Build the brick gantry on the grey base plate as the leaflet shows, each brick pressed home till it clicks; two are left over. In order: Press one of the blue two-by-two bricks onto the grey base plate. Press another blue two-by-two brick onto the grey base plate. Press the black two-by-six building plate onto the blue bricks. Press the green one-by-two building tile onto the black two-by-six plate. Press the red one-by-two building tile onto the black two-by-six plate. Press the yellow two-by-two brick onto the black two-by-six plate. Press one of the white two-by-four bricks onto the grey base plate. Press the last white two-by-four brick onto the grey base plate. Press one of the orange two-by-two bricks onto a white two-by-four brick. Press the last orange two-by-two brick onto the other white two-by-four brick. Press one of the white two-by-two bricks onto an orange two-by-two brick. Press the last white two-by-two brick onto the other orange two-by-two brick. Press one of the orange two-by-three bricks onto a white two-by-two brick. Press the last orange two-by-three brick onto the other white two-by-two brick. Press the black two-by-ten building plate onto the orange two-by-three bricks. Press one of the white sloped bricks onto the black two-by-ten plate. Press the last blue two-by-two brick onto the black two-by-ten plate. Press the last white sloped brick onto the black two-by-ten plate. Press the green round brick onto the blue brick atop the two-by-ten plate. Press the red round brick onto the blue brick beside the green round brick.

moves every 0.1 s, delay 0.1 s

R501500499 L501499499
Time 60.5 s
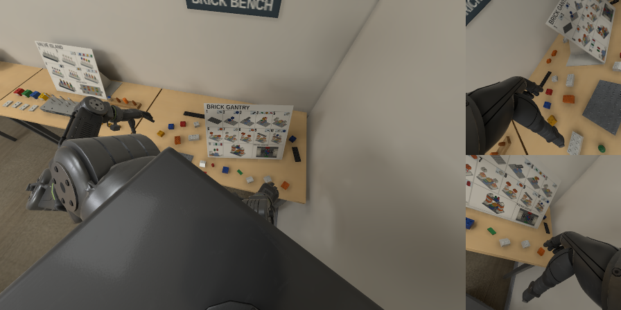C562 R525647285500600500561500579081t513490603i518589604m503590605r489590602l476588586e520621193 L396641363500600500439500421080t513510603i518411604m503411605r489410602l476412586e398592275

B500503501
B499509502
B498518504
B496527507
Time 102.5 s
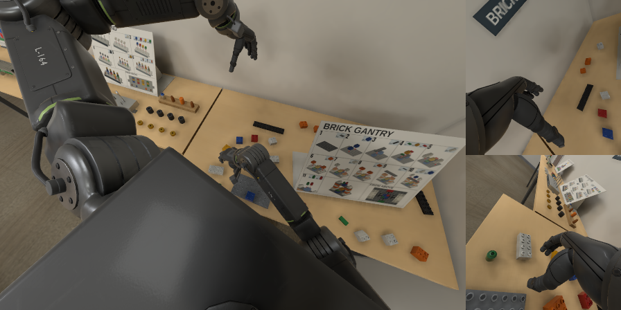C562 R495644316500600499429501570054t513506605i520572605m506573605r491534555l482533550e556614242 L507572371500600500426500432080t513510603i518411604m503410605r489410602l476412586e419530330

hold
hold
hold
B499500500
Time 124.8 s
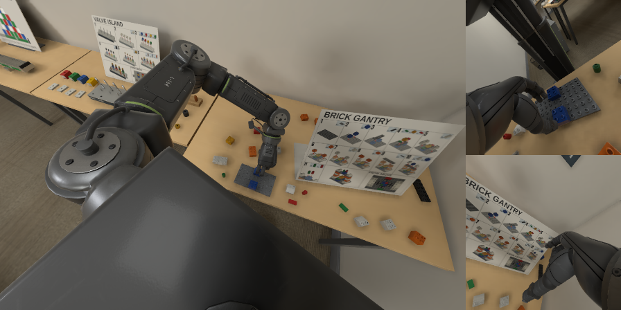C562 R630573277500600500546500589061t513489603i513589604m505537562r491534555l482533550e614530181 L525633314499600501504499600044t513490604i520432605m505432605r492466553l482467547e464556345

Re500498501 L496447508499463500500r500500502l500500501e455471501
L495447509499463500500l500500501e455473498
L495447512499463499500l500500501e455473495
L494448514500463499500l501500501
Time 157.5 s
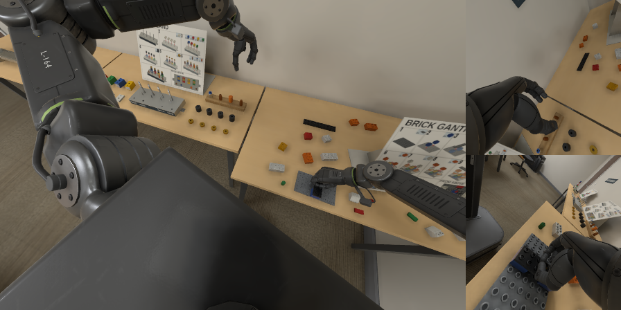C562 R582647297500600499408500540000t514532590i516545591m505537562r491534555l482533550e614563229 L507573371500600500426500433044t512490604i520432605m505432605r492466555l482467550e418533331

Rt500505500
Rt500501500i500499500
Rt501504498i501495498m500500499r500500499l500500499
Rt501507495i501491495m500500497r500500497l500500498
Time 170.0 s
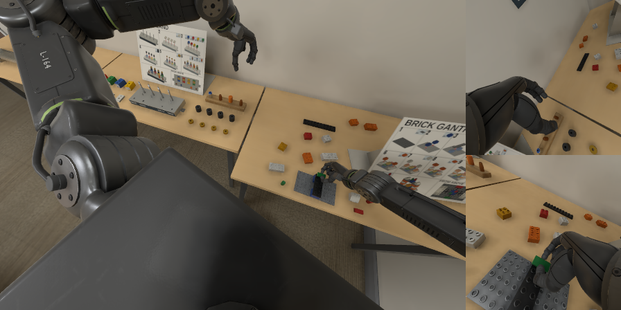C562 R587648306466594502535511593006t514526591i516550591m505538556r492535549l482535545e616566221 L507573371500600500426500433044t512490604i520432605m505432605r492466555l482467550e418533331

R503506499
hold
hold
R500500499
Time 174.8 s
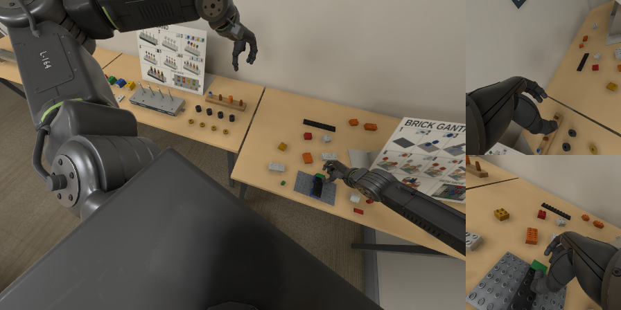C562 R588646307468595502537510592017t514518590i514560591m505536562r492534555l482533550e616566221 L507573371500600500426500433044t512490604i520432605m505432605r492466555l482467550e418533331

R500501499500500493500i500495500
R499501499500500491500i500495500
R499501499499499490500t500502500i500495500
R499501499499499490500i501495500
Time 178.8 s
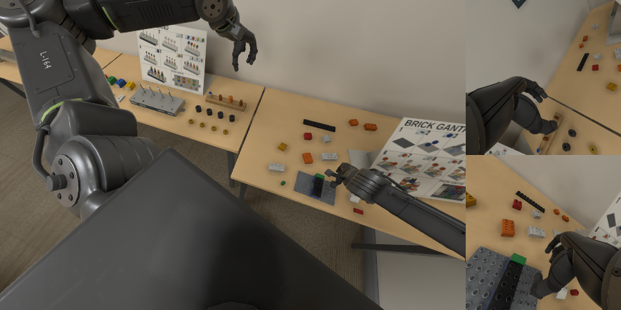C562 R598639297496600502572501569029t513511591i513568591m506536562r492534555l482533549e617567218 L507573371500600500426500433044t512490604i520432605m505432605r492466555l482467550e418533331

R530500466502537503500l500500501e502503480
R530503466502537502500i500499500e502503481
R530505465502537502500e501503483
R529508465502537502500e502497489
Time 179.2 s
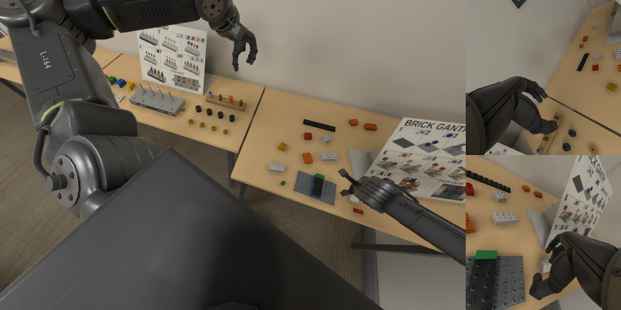C562 R608640287495600507594503534028t513511591i513567591m506536563r492534556l482533550e617568211 L507573371500600500426500433044t512490604i520432605m505432605r492466555l482467550e418533331

R528511466503537502500e503490495
R527517468503537501500e503487504
R525521471503537501500e502488510
R520523477502534501500e499498514
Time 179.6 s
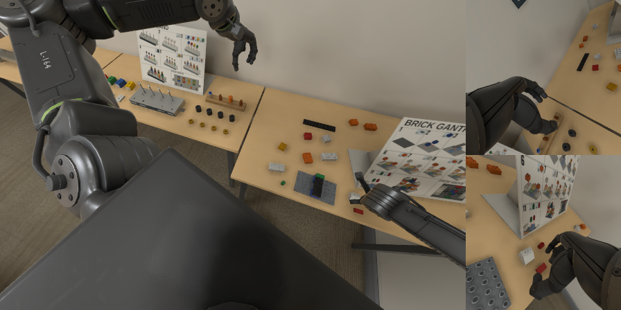C562 R615645278496599512600504499028t513511591i513567591m506536563r492534556l482533550e618564210 L507573371500600500426500433044t512490604i520432605m505432605r492466555l482467550e418533331

R514523484502528500500e497506513
R507521490501519500500
R503517495501511500500
hold
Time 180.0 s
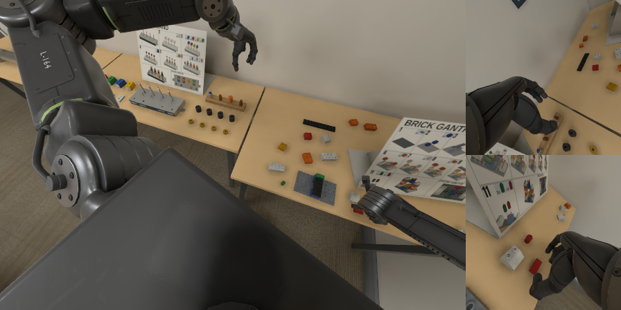C562 R619652274499599515596505473028t513511591i513567591m506536563r492534556l482533550e617567213 L507573371500600500426500433044t512490604i520432605m505432605r492466555l482467550e418533331

R500505499
hold
hold
hold
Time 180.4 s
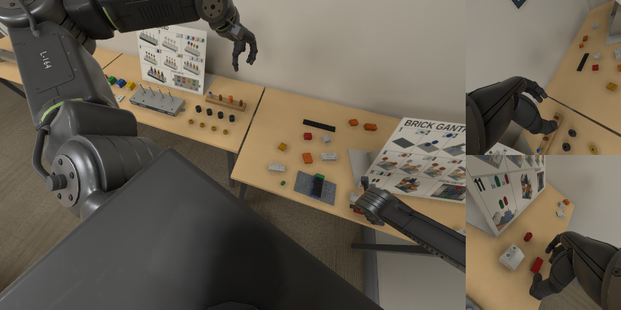C562 R619653274499599515596505471028t513511591i513567591m506536563r492534556l482533550e617568214 L507573371500600500426500433044t512490604i520432605m505432605r492466555l482467550e418533331

R501505498500503500500
R503511497500505499500
R503516497
R502516498
R500513499
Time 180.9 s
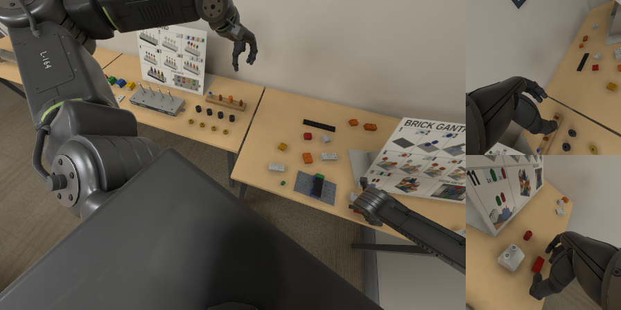C562 R620658273500599515594505467028t513511591i513567591m506536563r492534556l482533550e616570215 L507573371500600500426500433044t512490604i520432605m505432605r492466555l482467550e418533331

R500510499
R500506499
R500504499
hold
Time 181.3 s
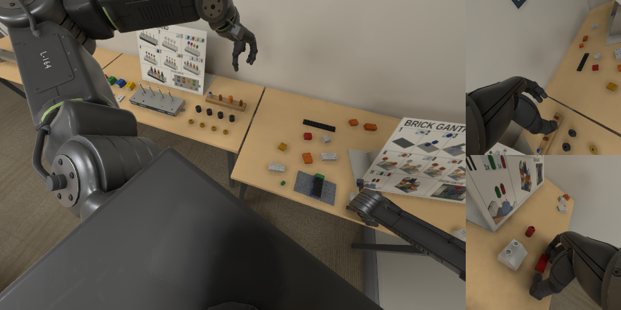C562 R620660273501599515594504467028t513511591i513566591m506536563r492534556l482533550e616572216 L507573371500600500426500433044t512490604i520432605m505432605r492466555l482467550e418533331

Ri499501501
hold
hold
Rt500505500i500496501
hold
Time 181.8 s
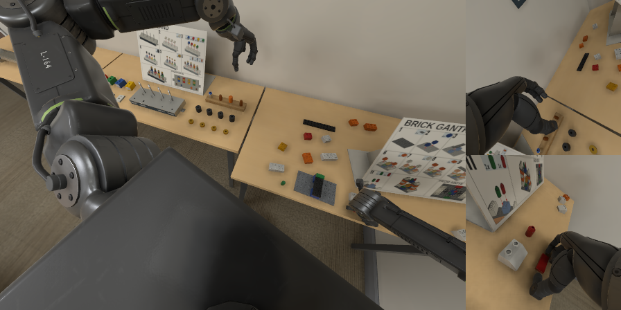C562 R621660274501599515594504467027t513512591i513566590m506536563r492534556l482533550e616572216 L507573371500600500426500433044t512490604i520432605m505432605r492466555l482467550e418533331

hold
Ri500496501
Rt500502500i500496501
Ri500496501
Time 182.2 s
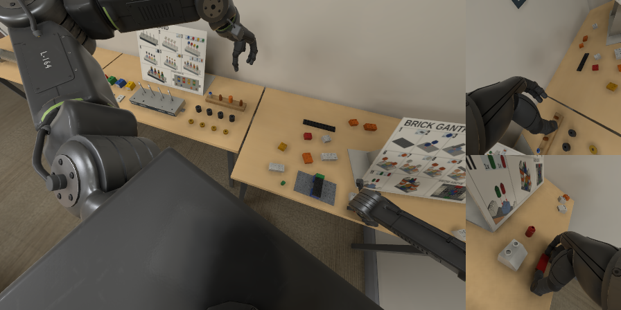C562 R621660274501599515594504467019t513517590i514561590m506536563r492534556l482533550e615572216 L507573371500600500426500433044t512490604i520432605m505432605r492466555l482467550e418533331

Rt500502500i500496501
Rt501503500
Rt501500500i500500501
Rt500502499i500498500m500500499r500500499l500500499
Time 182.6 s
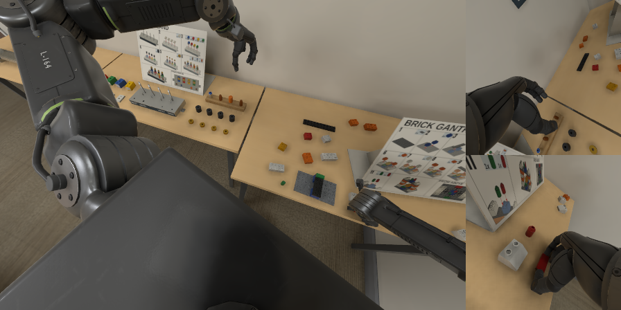C562 R620660274501599515594504467018t514517591i514559591m506536563r492534556l482533550e615572216 L507573371500600500426500433044t512490604i520432605m505432605r492466555l482467550e418533331

Rt500505499i501496499m500500497r500500497l500500498
Rt500506499i501495499l501500498
Rt500506499i501493499m500500497l501500498
Rt500506499m500500497r500500498l501500498
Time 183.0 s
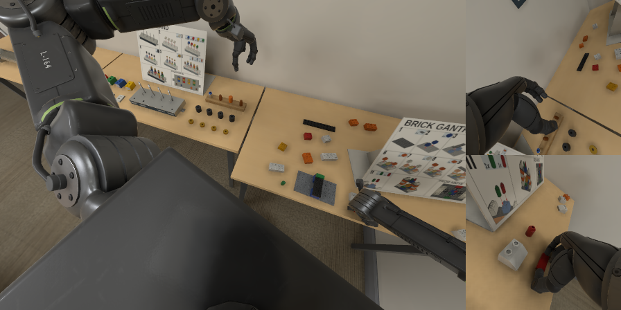C562 R620660274501599515594504467016t514519590i514559590m506537560r492534553l483533548e615572216 L507573371500600500426500433044t512490604i520432605m505432605r492466555l482467550e418533331

R500500499r500500498
R499498499m500500497r500500498l500500498
R499495499r499500498l500500498
R499492499
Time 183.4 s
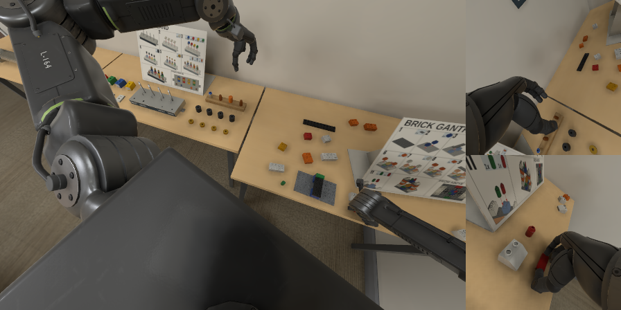C562 R620659273501599515594504467016t514519591i514558591m506537556r492534550l482533545e615572216 L507573371500600500426500433044t512490604i520432605m505432605r492466555l482467550e418533331

R500490499t500507498m500500498r500500498l500500498
R500488499e503492499
R500488499t500505498i500496498m500500498r500501498l500501499e503491499
R500488499t500503499i500497499m500501499
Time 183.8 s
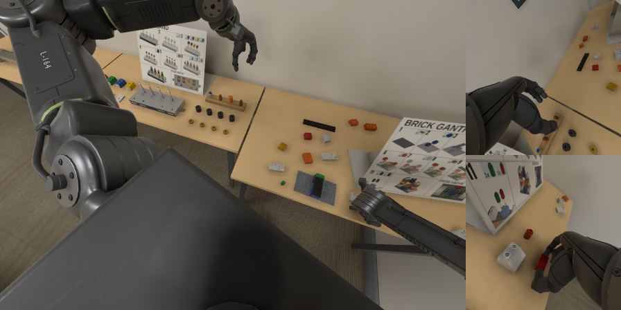C562 R620656273501599515594504467016t513519591i514558591m506537554r492534548l482533544e616569215 L507573371500600500426500433044t512490604i520432605m505432605r492466555l482467550e418533331

R500490499m500501500r499502500
R500493499m500500501r500501501l500501501
Rm500500502l500500501
hold
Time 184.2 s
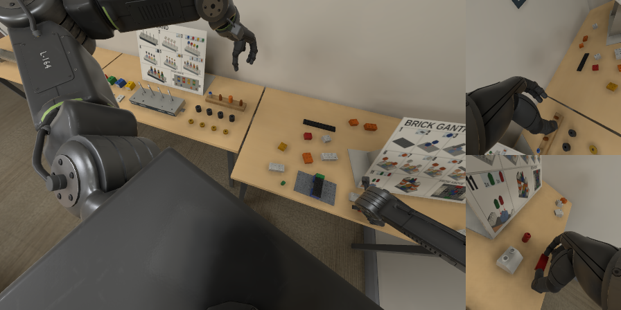C562 R620654273500599515594504467017t513519591i514559591m506537556r492535549l482534545e617568215 L507573371500600500426500433044t512490604i520432605m505432605r492466555l482467550e418533331

hold
R499495499500495500500
R499490500500489501500
R497485500501479501500
R495482501501471501500
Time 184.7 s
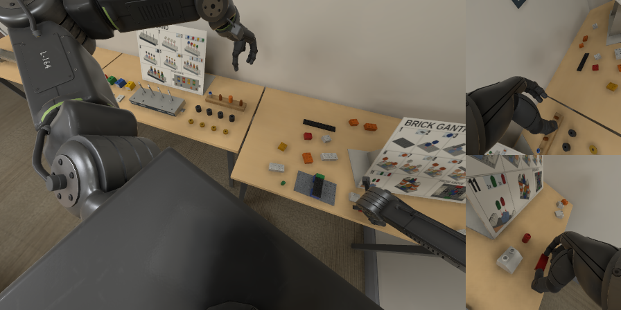C562 R620652273499599515596505474017t513519591i514559591m506537556r492535549l482534545e618566212 L507573371500600500426500433044t512490604i520432605m505432605r492466555l482467550e418533331

R491482502502465501500e505483476
R489483503502462501500r500500501e504482477
R486485505501461501500
R484487505501460501500t501504498i501496498m500500499r500500499
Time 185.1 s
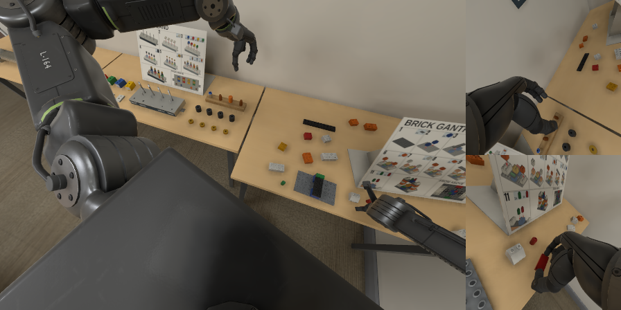C562 R617646275491599514598506518017t513519591i514559591m506537556r492535550l482534545e619560204 L507573371500600500426500433044t512490604i520432605m505432605r492466555l482467550e418533331

R482489506501460502500t501505498i501495498l500501499
R481490506501460502500i501494498m500500498r500501498
R481492507501460502500t500506498m500500498
R481493507501460502500i501493498r500501499l500500499
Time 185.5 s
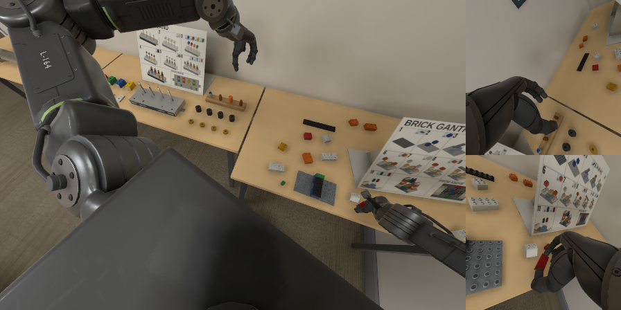C562 R611643277485598509584507554017t514519591i514558591m506537554r492536548l482535544e619557198 L507573371500600500426500433044t512490604i520432605m505432605r492466555l482467550e418533331

R481494508501461502500
R480495508500461502500e501493498
R480496508500461502500e501495503
R479496508500460502500e501496508
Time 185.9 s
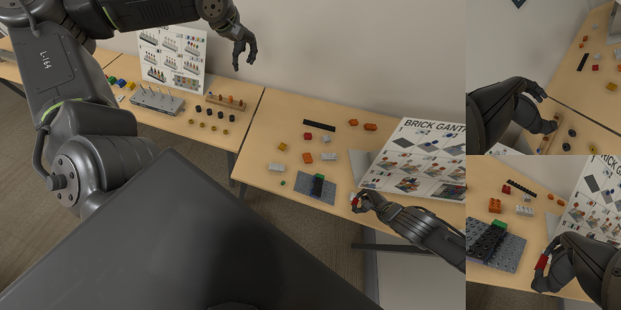C562 R604641279481598500547509588016t514519591i514558591m506537553r492536548l481535543e619555198 L507573371500600500426500433044t512490604i520432605m505432605r492466555l482467550e418533331

R480497508500460502500e501496514
R480497508500461502500e501496519
R480498509500461501500e501500518
R479499509500461501500e500506519
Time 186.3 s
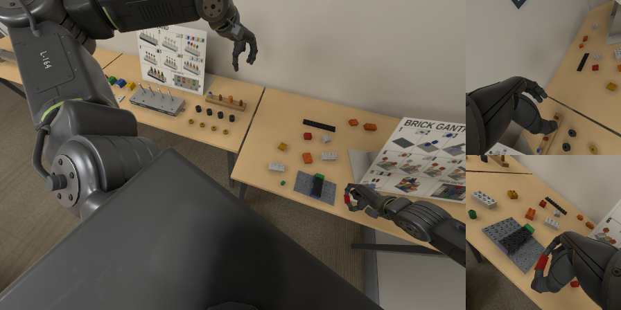C562 R597641282481598491504510599017t514519591i514558591m506537553r492536548l481535543e620554202 L507573371500600500426500433044t512490604i520432605m505432605r492466555l482467550e418533331

R478499509500460501500i501494498m500501499r499500499e499511520
R477500508499460502500t500505498i501495498
R477501508499460502500
R477502508499460501500t500506498i501494498
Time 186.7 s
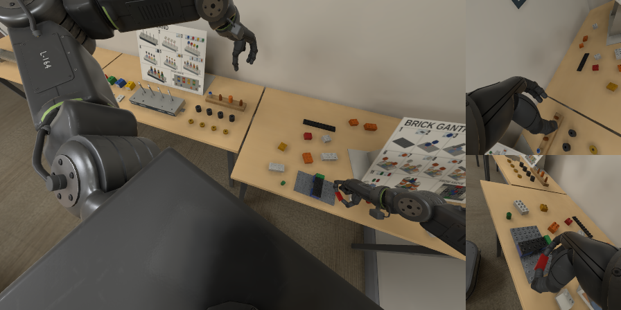C562 R591641284486597482461512591017t514519591i515558591m506538552r491536547l481535543e619557209 L507573371500600500426500433044t512490604i520432605m505432605r492466555l482467550e418533331

R477503507499460501500
R478504507499460501500
R480506506499462500500e491511537
R482508505499464500500
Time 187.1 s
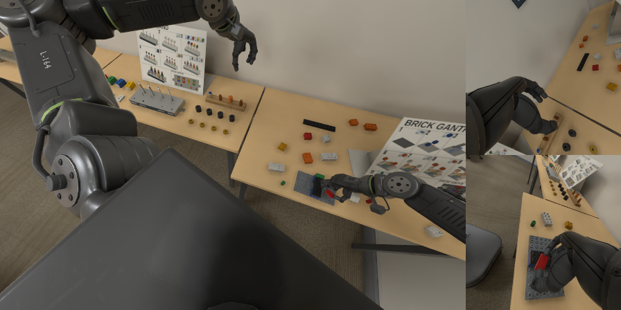C562 R585642286493597476429512569017t514519591i515558591m506538552r491536547l481535543e617563220 L507573371500600500426500433044t512490604i520432605m505432605r492466555l482467550e418533331

R487510503499471500500
R492511502499478500500
R496511500499487500500
R498510499
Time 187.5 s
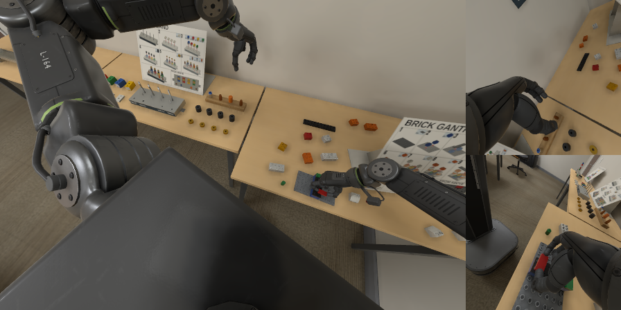C562 R581645288501597474410512543017t514519591i515558591m506538552r491536547l481535543e614566228 L507573371500600500426500433044t512490604i520432605m505432605r492466555l482467550e418533331

R500508499500498499500
R500505499t500503499i500497499m500499501
R500503499t500502499m500499502r500499501l501500501
Rr500499502
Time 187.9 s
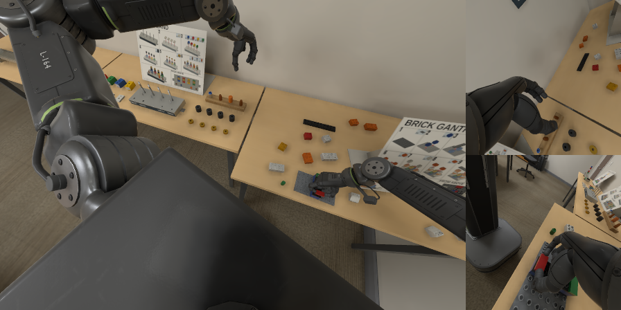C562 R581648288503597474409513539017t514519591i515558591m506538553r491536547l481535543e614567229 L507573371500600500426500433044t512490604i520432605m505432605r492466555l482467550e418533331

Rm500500502l501500502
Rm500500502
hold
hold
hold
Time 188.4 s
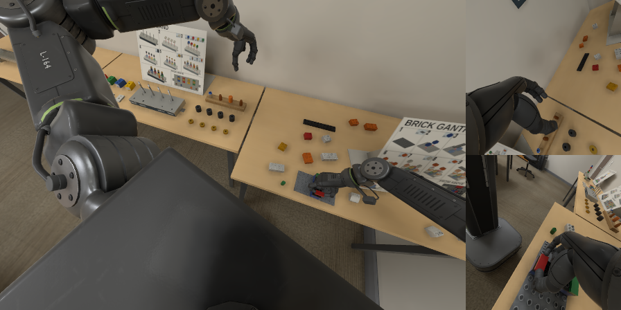C562 R581648288503597474409513539017t514519591i514558591m506537556r491535549l482535545e614567229 L507573371500600500426500433044t512490604i520432605m505432605r492466555l482467550e418533331

R498502499503500497500
R497504499505501495500
R497504498
R498502498
hold
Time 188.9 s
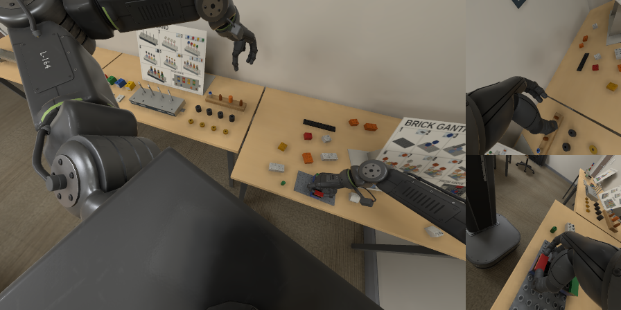C562 R580649288507597478410515541017t514519591i514558591m506537556r491535549l482535545e614566228 L507573371500600500426500433044t512490604i520432605m505432605r492466555l482467550e418533331

hold
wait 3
R499500499501500499500
R499501499
R500502499
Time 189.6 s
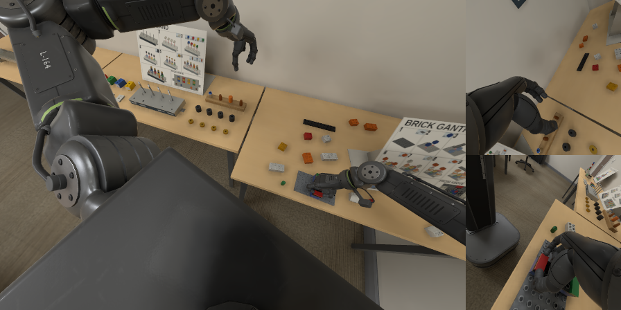C562 R580650288507597478410516541017t514519591i514558591m506537556r491535549l482535545e614566228 L507573371500600500426500433044t512490604i520432605m505432605r492466555l482467550e418533331

R501502498
R499502499501500500500
R498501499
R497500501
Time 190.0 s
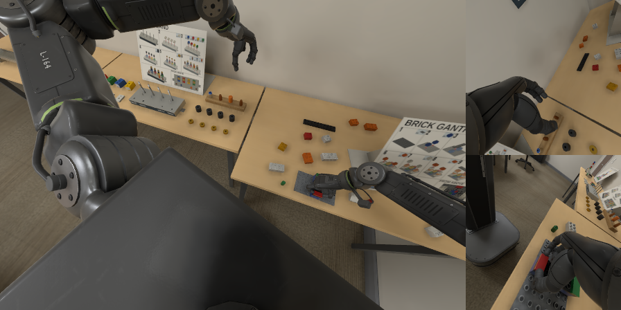C562 R580650288508598479410516541017t514519591i514558591m506537556r491535549l482535545e614567228 L507573371500600500426500433044t512490604i520432605m505432605r492466555l482467550e418533331

R499500502
R501500501
R503501499
R502502498
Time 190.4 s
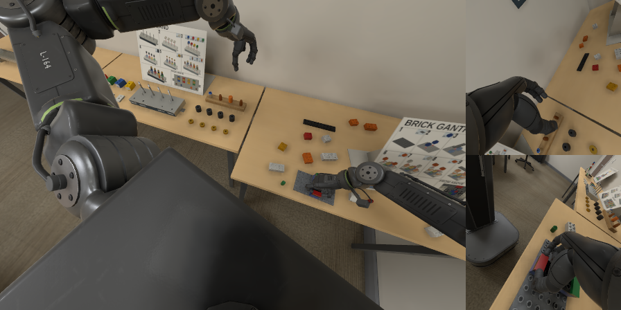C562 R580650288508598480410516541017t514519591i514558591m506537556r491535549l482535545e614567228 L507573371500600500426500433044t512490604i520432605m505432605r492466555l482467550e418533331

R500503498
hold
R499502498t500503499
Rt500504499i500496499m500500499
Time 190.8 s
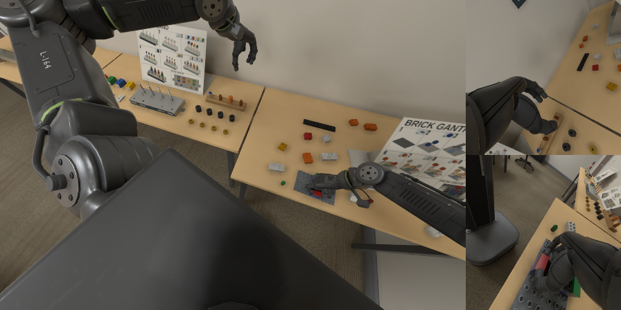C562 R580651288508598480410516541016t514519591i514558591m506537556r491535549l482535545e614567228 L507573371500600500426500433044t512490604i520432605m505432605r492466555l482467550e418533331

Rr500500499l500500499
Rt501505498i501495499m500500498
Rt501506498m500500498r500501498
Ri501494499l500500499
hold
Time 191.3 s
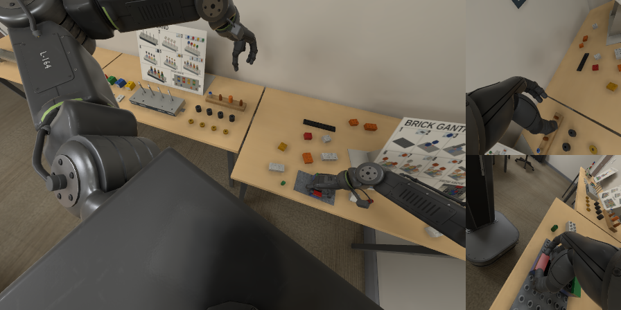C562 R580651288508598480410516541017t514519591i514558590m506537553r491536547l481535543e614567228 L507573371500600500426500433044t512490604i520432605m505432605r492466555l482467550e418533331

hold
Rt500503499i500497499
R500500498t500500499i500500499
Rt500499500i500501500
Rt500498500i500502500
R500498499t500497500i500502500
R500496499t500496500i500503500e500496504
R500492499t499492500i499508500m500499503r500499503l501499502
R499489499t499494500i499508501m500499506l501499504
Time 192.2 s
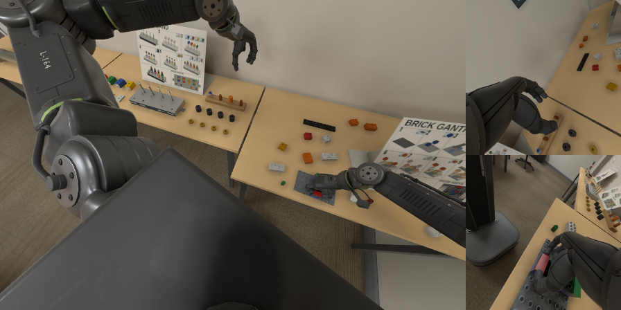C562 R580650288508598480410516541023t513514591i514562590m506537554r491536548l482534543e614566228 L507573371500600500426500433044t512490604i520432605m505432605r492466555l482467550e418533331

R499488499m500499506r500497504l500500503
R500488499m500500505r500499505l500499502
R500491499m500500504l500500501
Rl500500501
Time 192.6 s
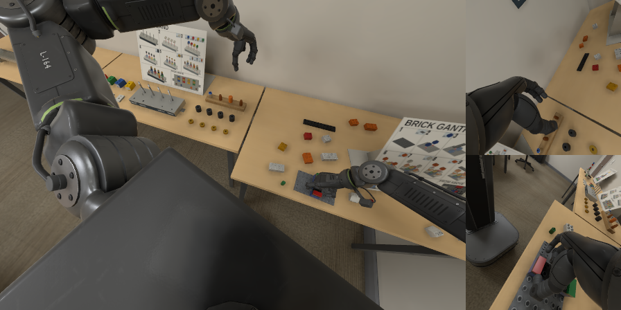C562 R580647288508598480410516541030t513510591i513568591m506536560r491534553l482533547e615564227 L507573371500600500426500433044t512490604i520432605m505432605r492466555l482467550e418533331

Rr500500502l500500501
Rl500500501
Rl501500501
Rl501500501
R500500499501500500500t501505500i500495500l501499502
R500500499502499500500
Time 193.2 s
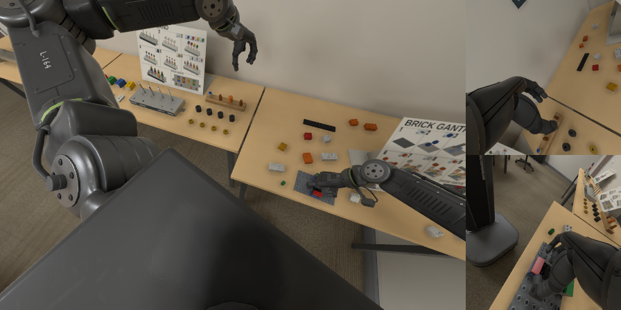C562 R580646288508598480410516541030t513510591i513568591m506536562r491534555l482533549e615564227 L507573371500600500426500433044t512490604i520432605m505432605r492466555l482467550e418533331

R500500499503499501500i500495500
R500500499504499501500t501503500i501495500
R500500499504500502500t500502500i500495500
R500500499504500502500t500502500i500495500
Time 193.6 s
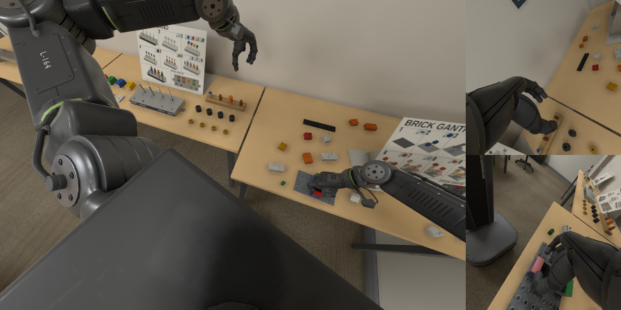C562 R580646288507598483410514541021t514515591i514562591m506536562r491534555l482532550e615565226 L507573371500600500426500433044t512490604i520432605m505432605r492466555l482467550e418533331

R500501499504500502500t500502500i501495500
R500501499504500501500t500503500i500495500
R500501499504500501500t501504500i501495500
R499500499504500501500t501504500i501495501
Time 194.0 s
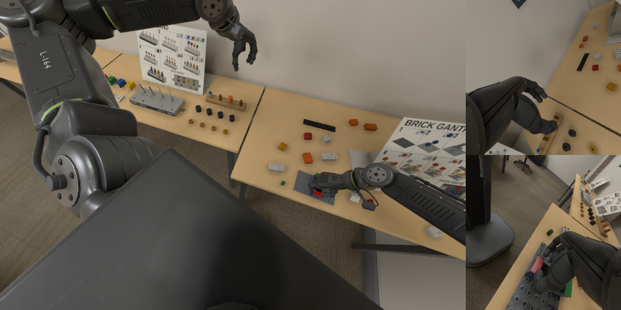C562 R580647289505599487410510541015t514518591i514555591m506536562r491534555l482532550e616566224 L507573371500600500426500433044t512490604i520432605m505432605r492466555l482467550e418533331

R499500500504500502500t501504499i501495500
R499500500504500502500t500504500i500495500
R500500500504500502500t500504500i500495500
R500500499504499501500t500504500i500495500
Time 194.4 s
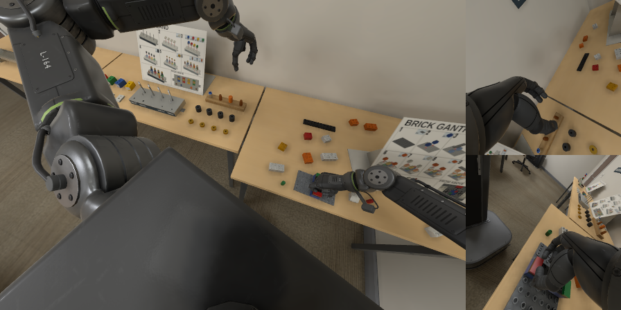C562 R580647289503600491409507542007t515523590i515550592m506536562r491534555l482532550e616567222 L507573371500600500426500433044t512490604i520432605m505432605r492466555l482467550e418533331

R500501499505499501500t500504500i501495500
R499501499505500502500t500504500i501495500
R499501499504500502500t500503500
R500500499504500502500t500504500
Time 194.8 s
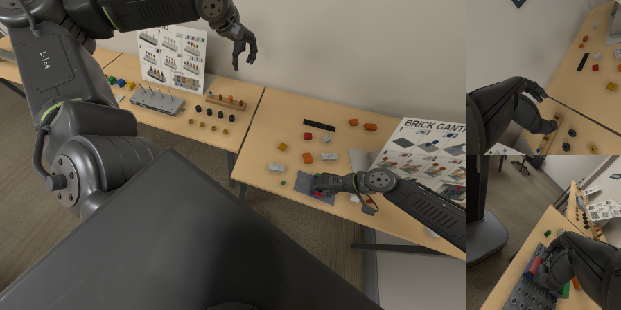C562 R579647289502600496409503541000t515528591i516544592m506536562r491534555l482532550e616568220 L507573371500600500426500433044t512490604i520432605m505432605r492466555l482467550e418533331

R500502499t500505500
R500505499t500505500
R500508499501500500500t500505500
R500508499t500505499
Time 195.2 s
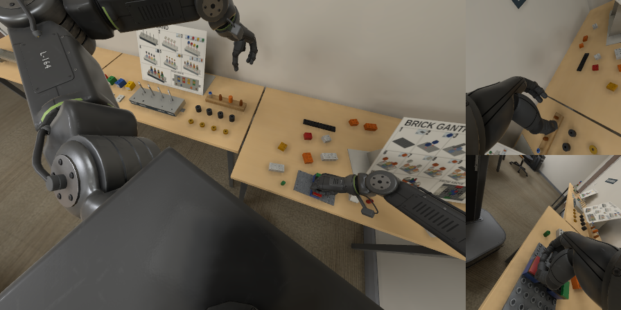C562 R580648289500600499409501541000t515532591i516543592m506536562r491534555l482532550e616569219 L507573371500600500426500433044t512490604i520432605m505432605r492466555l482467550e418533331

R500507499t500502498i500497498
R500508499t501504497i501495497m500500498r500500498l500501499
R500508499t501507496i501492495m500500497l500500498
R500509499t502510495i502490494r500500497l501500498
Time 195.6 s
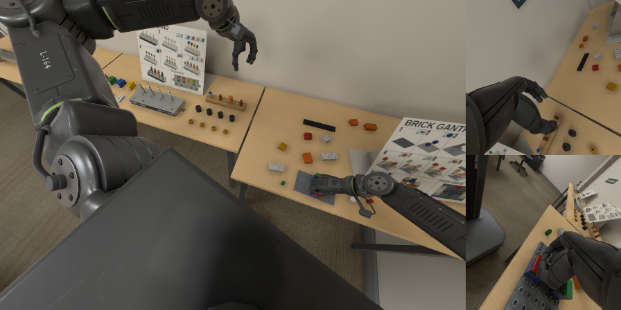C562 R580651290500600500409500541000t515534590i517542590m506536561r491534554l482533549e616570220 L507573371500600500426500433044t512490604i520432605m505432605r492466555l482467550e418533331

R500508498m500500497l501500498
Rm500500497r500500498l501501498
R501505498r500500498
R501500499m500500497r500500498l500500498
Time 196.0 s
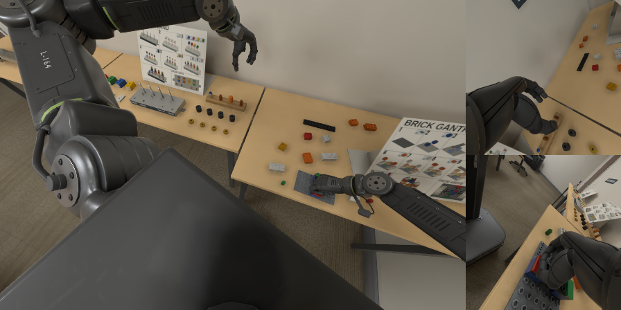C562 R580651290500600500409500541000t514534589i517542590m506536558r492534552l483533547e616571220 L507573371500600500426500433044t512490604i520432605m505432605r492466555l482467550e419533332

R501492499r500500498l500500498e503491498
R500482499m500500497r500500498e504487499
R500477499r500500498l500500498
R499482498m500501498r500501498l500501498
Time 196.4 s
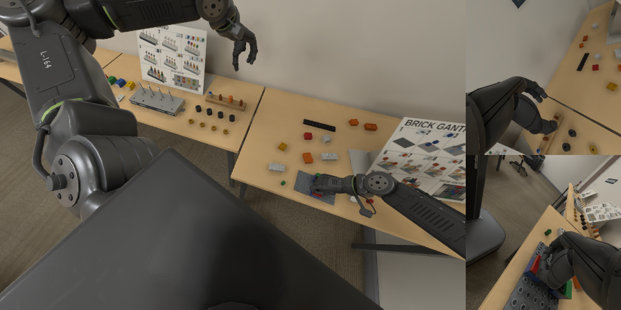C562 R579647289500600500409501541000t514534590i516542591m506536554r492534550l482533544e616567219 L507573371500600500426500433044t512490604i520432605m505432605r492466555l482467550e418533331

hold
Rr500501499
Rm500501499r500501499l500501499
hold
